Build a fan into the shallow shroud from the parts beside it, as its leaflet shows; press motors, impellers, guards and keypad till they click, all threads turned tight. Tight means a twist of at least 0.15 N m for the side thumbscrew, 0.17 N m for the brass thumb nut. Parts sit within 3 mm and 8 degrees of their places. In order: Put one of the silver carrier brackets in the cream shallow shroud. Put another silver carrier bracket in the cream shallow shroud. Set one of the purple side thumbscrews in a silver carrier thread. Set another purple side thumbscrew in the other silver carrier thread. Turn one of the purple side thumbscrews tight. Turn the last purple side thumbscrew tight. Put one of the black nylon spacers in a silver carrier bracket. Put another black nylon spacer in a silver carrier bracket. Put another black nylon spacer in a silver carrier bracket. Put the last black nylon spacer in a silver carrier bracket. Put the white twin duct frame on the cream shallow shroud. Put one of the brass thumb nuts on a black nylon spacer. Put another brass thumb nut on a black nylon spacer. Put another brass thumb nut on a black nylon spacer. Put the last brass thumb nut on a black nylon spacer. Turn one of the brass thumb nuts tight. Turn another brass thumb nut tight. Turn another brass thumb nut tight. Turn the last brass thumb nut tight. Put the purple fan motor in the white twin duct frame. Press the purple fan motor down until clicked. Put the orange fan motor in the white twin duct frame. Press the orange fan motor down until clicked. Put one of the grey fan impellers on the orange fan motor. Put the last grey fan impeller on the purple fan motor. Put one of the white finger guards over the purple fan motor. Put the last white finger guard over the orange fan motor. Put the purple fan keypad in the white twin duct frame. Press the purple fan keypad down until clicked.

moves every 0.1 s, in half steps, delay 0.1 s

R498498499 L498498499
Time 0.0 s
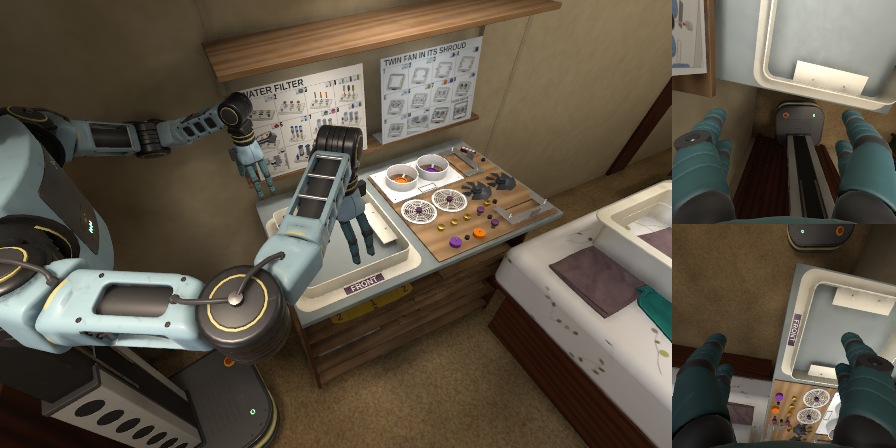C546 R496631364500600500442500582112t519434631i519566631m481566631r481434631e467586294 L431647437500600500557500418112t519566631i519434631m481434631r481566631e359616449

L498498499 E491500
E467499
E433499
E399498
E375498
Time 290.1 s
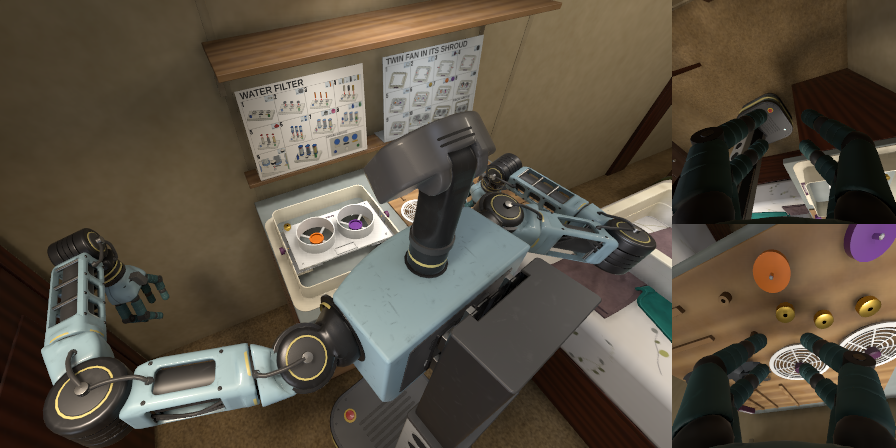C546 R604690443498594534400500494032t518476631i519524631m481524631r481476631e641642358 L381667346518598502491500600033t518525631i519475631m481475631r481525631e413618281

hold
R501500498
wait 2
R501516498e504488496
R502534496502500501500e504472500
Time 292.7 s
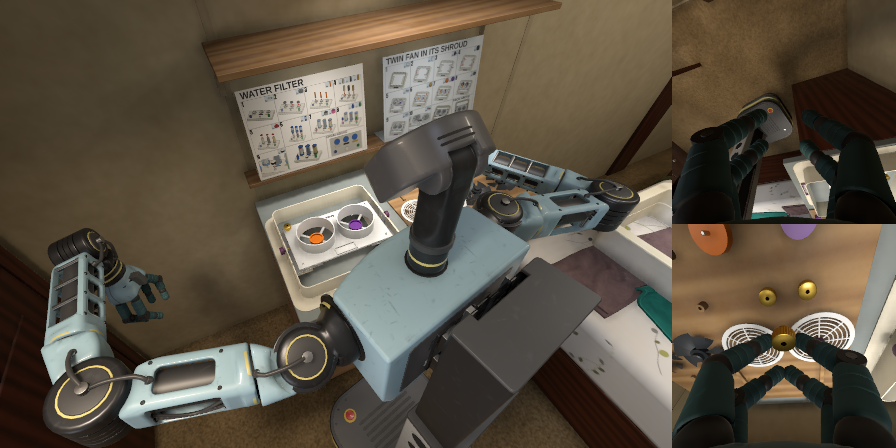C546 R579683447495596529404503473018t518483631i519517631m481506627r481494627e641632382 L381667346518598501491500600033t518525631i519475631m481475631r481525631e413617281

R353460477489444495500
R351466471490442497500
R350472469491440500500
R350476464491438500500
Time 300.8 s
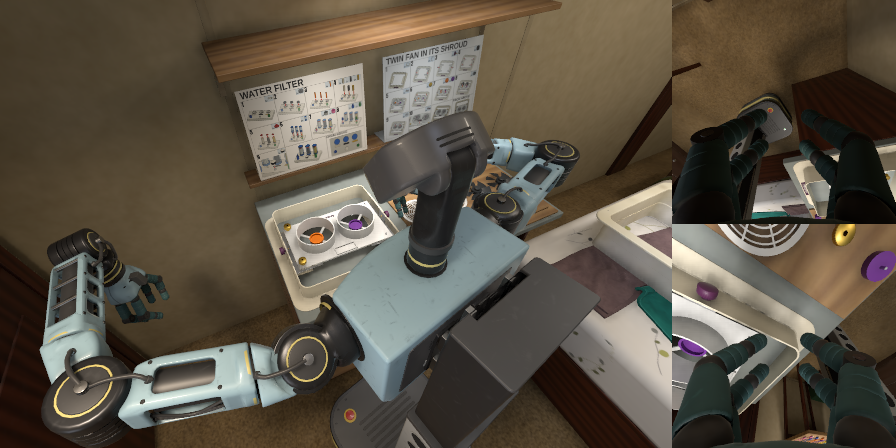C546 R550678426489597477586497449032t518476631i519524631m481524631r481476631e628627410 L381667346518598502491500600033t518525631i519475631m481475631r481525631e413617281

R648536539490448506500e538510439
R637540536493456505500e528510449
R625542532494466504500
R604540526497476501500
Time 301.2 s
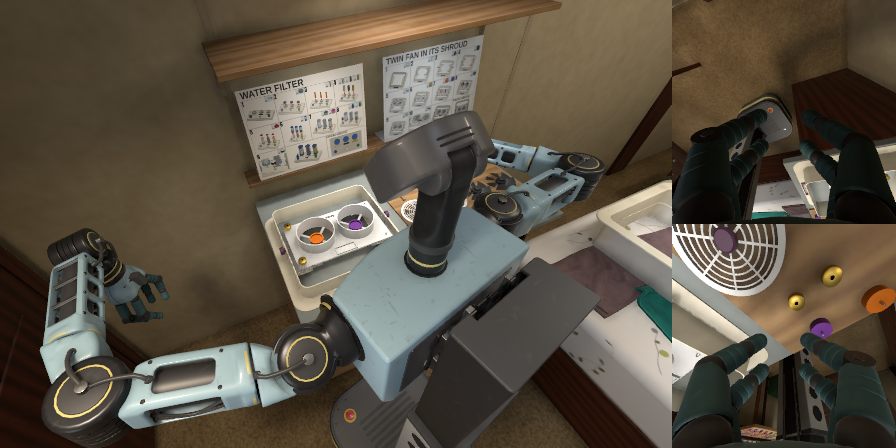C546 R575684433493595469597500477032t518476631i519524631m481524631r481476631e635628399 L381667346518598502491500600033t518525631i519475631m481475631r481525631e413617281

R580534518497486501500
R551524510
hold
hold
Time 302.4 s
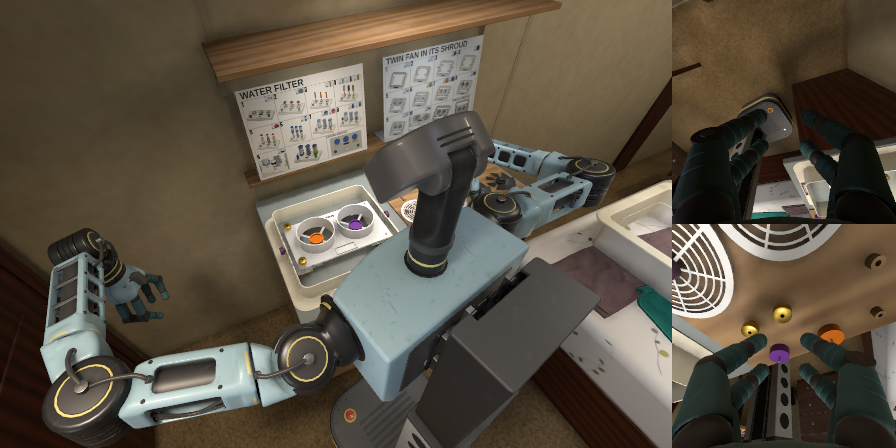C546 R590690437496594466599500488032t518476631i519524631m481524631r481476631e637628395 L381667346518598501491500600033t518525631i519475631m481475631r481525631e413617281

hold
R500516500
R500534500
R500552500
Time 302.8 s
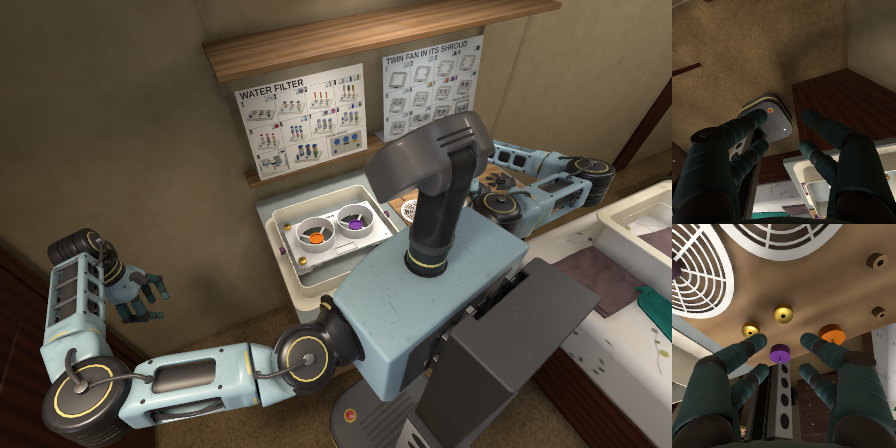C546 R590692437496594466599500488032t518476631i519524631m481524631r481476631e637628395 L381667346518598502491500600033t518525631i519475631m481475631r481525631e413617281

R500556500503498499500t500505500i500495500m500495500r500505500
R501550498
R501538498t500505500i500495500m500495500r500505500
R501524498t500505500i500495500m500495500r500505500
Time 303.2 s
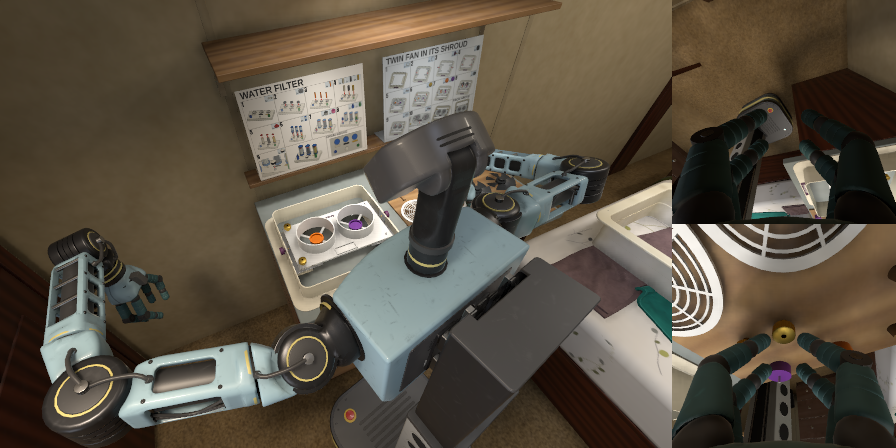C546 R590701437496594466599500489023t518480631i519520631m481520631r481480631e636628397 L381667346518598501491500600033t518525631i519475631m481475631r481525631e413617281

Rt500504500i500495500m500495500r500505500
Rt500504498i500494498m500495498r500505498
Rt500507497i500488495m500490496r500510496
Rt500510496i500483493m500487494r500513494
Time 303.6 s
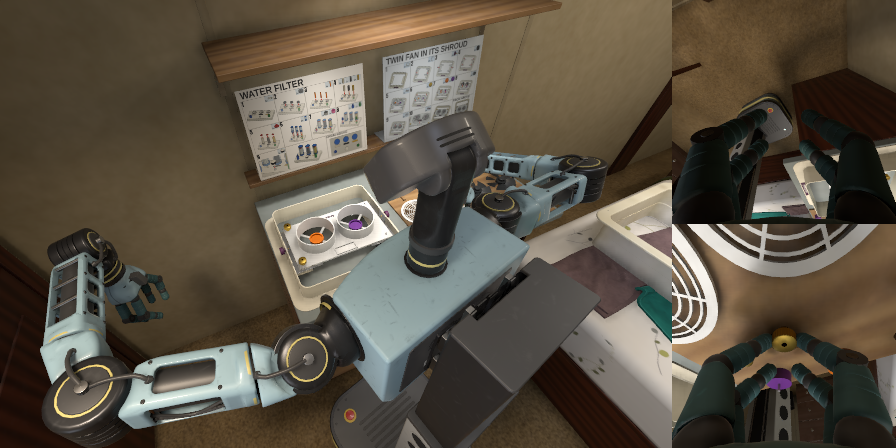C546 R590703437496594467599500489019t518482631i519518631m481515630r481485630e636628398 L381667346518598502491500600033t518525631i519475631m481475631r481525631e413617281

hold
R501486498t500511496i500483493m500493497r500508497
R499466497i500483494r500505499
R488438496500494500500e502504492
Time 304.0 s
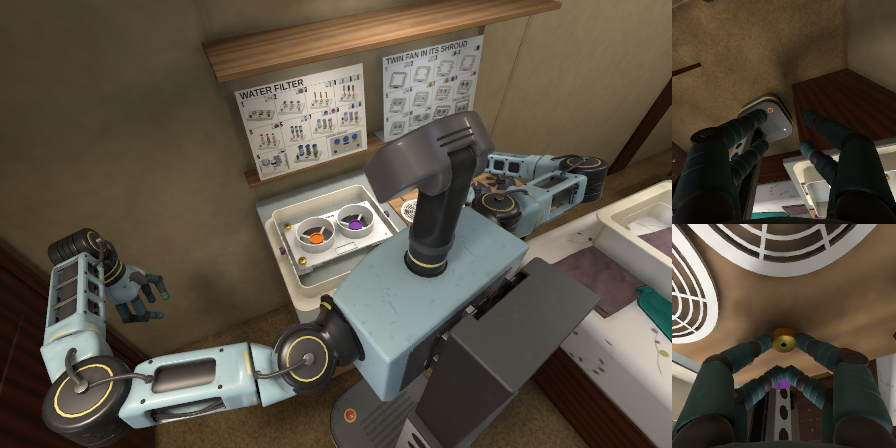C546 R590702437496594467599500489018t518483630i519517631m481506627r481494627e636628397 L381667346518598501491500600033t518525631i519475631m481475631r481525631e413617281

R471410492502482501500e501506498
R445398485505464503500
R416398480508442502500
R390414473510424503500
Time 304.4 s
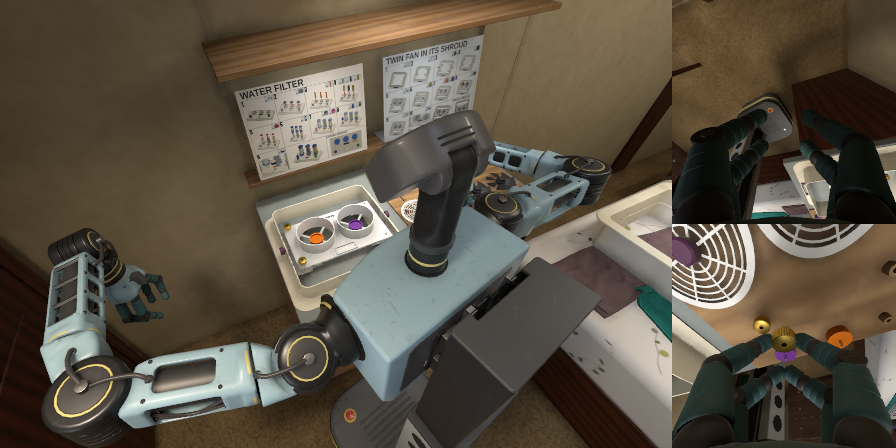C546 R584688436499595469600501501018t518483630i519517631m481507627r481494627e636629397 L381667346518598501491500600033t518525631i519475631m481475631r481525631e413617281

R374434470508412502500
R368456469504406500500
R366474468502404496500
R364492467500402496500
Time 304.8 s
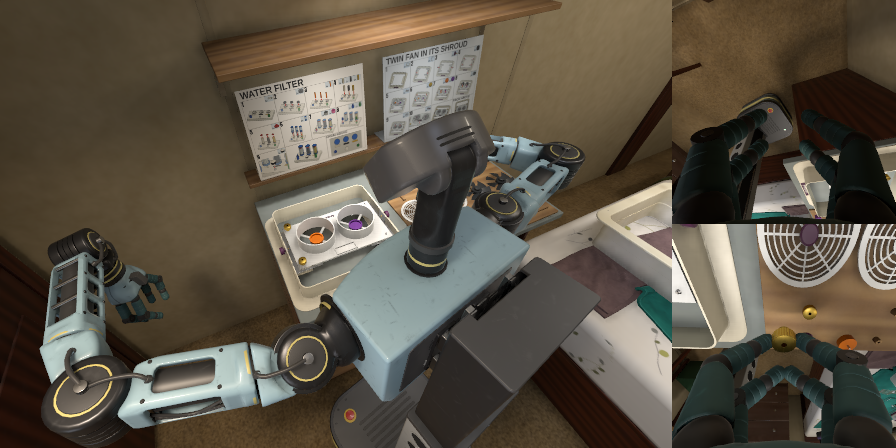C546 R564677432514596476587500549018t518483630i519517631m481507627r481494627e628627410 L381667346518598501491500600033t518525631i519475631m481475631r481525631e413617281

R365510465496402496500
R373528467494410495500e355494586
R389544471492424494500
R417556478494444495500
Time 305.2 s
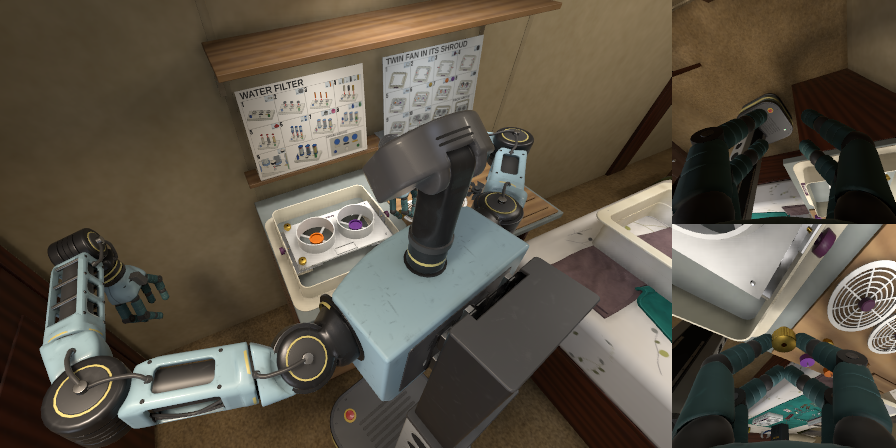C546 R542679427528595486548498587018t518483630i519517631m481507627r481494627e606626428 L381667346518598501491500600033t518525631i519475631m481475631r481525631e413617281

R451562486496466498500
R478554491497484501500
R495534497499494502500
hold
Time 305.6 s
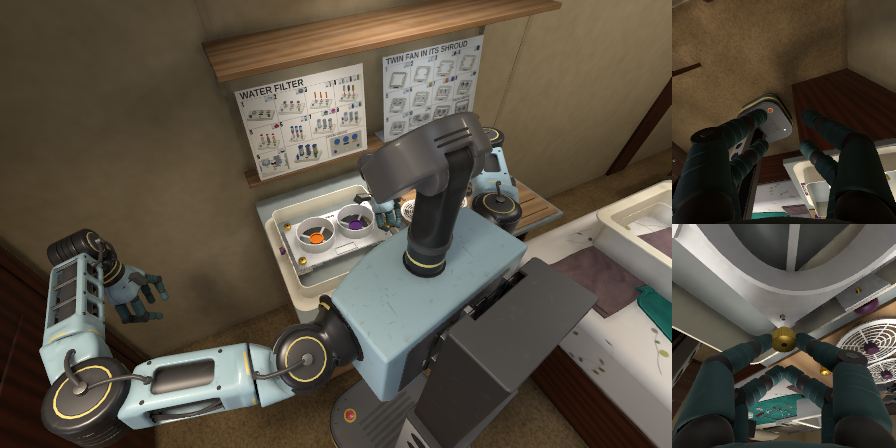C546 R533688424533594490530500595018t518483630i519517631m481507627r481494627e592628433 L380667346518598502491500600033t518525631i519475631m481475631r481525631e413617281

hold
R501500498
hold
R501500498
R501506498
R500514500501500503500t500510497m500496499r500503498
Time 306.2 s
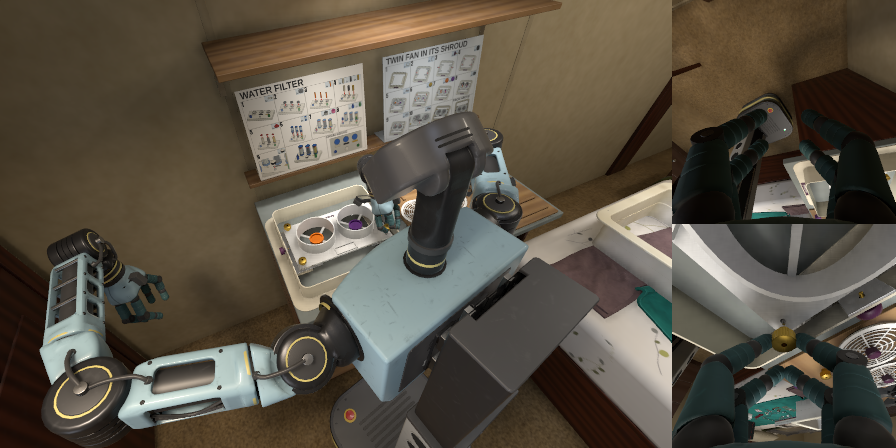C546 R533689425533594490530500596018t518483630i519517631m481507627r481494627e591628433 L381667346518598502491500600033t518525631i519475631m481475631r481525631e413617281

R500516500
R502514501
R503512499
R503510499
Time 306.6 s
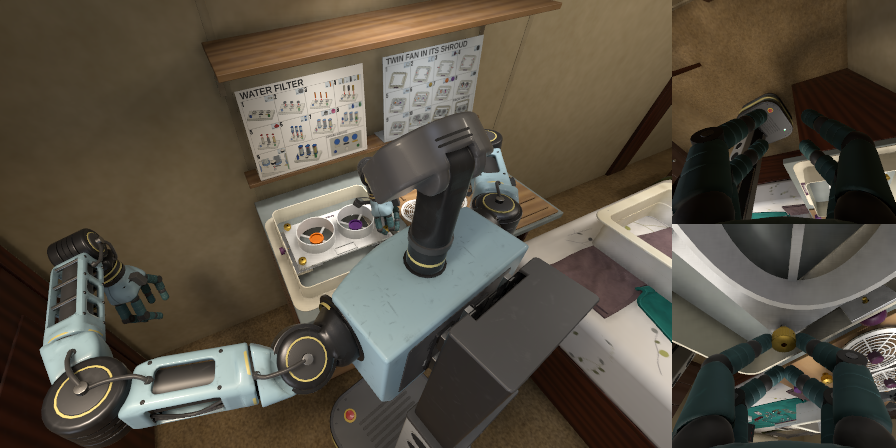C546 R533692425532594490530500596018t518483631i519517631m481507627r481494627e591629433 L381667346518598502491500600033t518525631i519475631m481475631r481525631e413617281

hold
hold
hold
R501502498500504500500
R501502498500508500500
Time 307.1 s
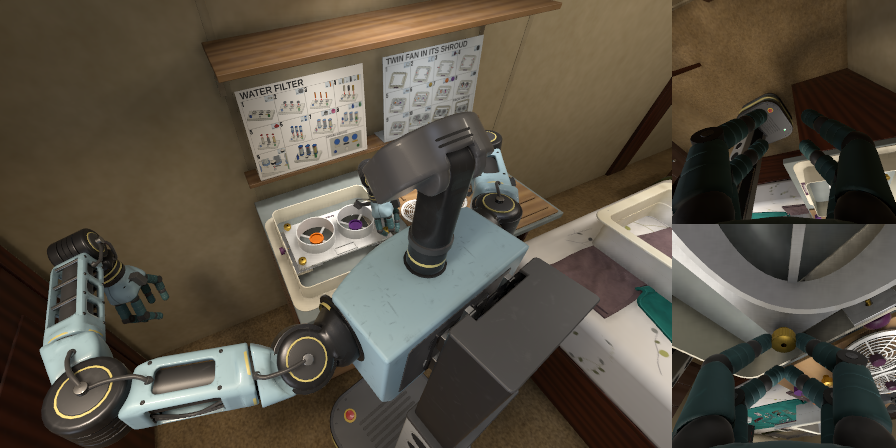C546 R533693425532594490530500596018t518483631i519517631m481506627r481494627e591630433 L381667346518598502491500600033t518525631i519475631m481475631r481525631e413617281

R502500496502522501500
R500500496501540503500
R499502493502564505500
R497502492504584506500
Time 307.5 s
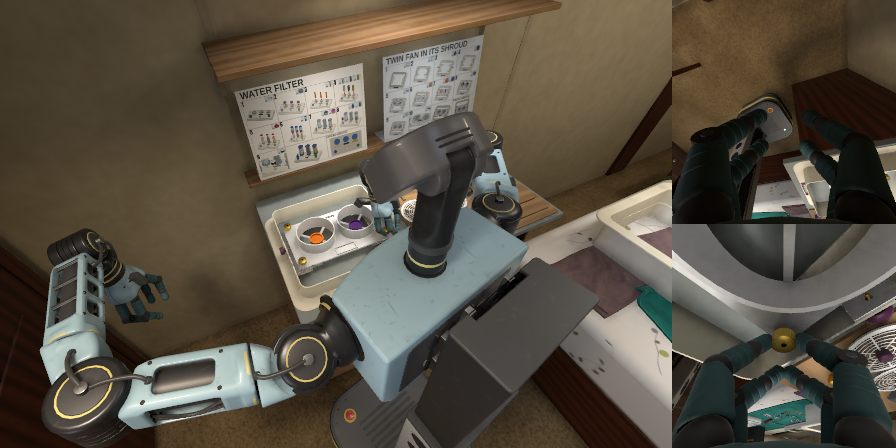C546 R533693424530595488540499592018t518483631i519517631m481506627r481494627e592630433 L381667346518598502491500600033t518525631i519475631m481475631r481525631e413617281

R496502491505602507500
R494502490506612505500e541496485
R491502491509618505500
R488502492512618504500
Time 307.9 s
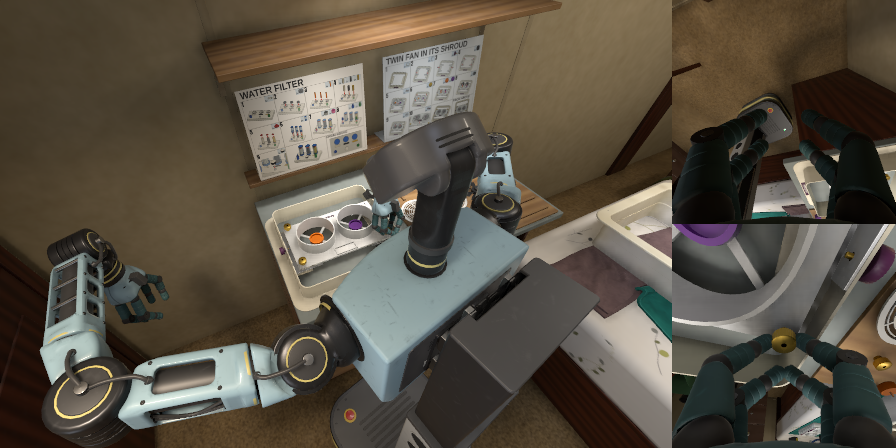C546 R532693422517596477581500558018t518483631i519517631m481506627r481494627e599630431 L381667346518598502491500600033t518525631i519475631m481475631r481525631e413617281

R488502494513618502500
R487502498508618502500
R489500504494614504500
R492498507480606508500t501507498i500488495m500498499r500502499
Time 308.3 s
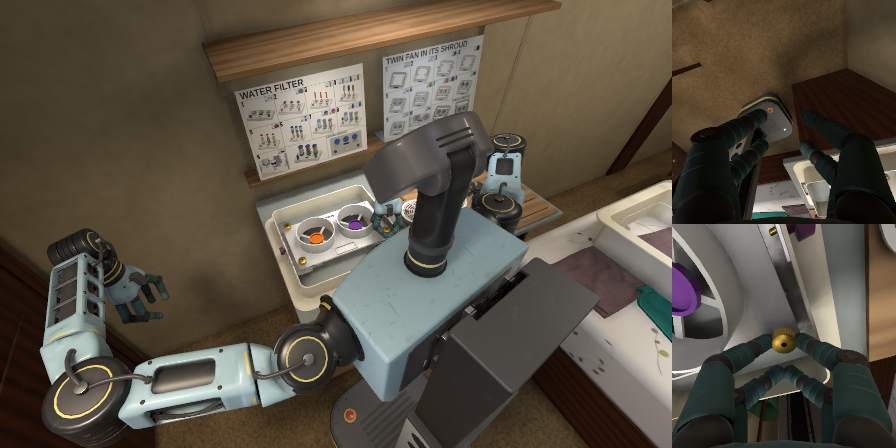C546 R529693422499598479600499493018t518483631i519517631m481506627r481493627e605630428 L381667346518598502491500600033t518525631i519475631m481475631r481525631e413617281

R495496509474588511500t500502500i500496499m500499500r500501500
R498498508478568513500t500499500i500501500m500501500r500499500
R500498504486544511500t500497500i500503500m500503500r500497500
R501500503492526507500t500495500i500505500m500505500r500495500
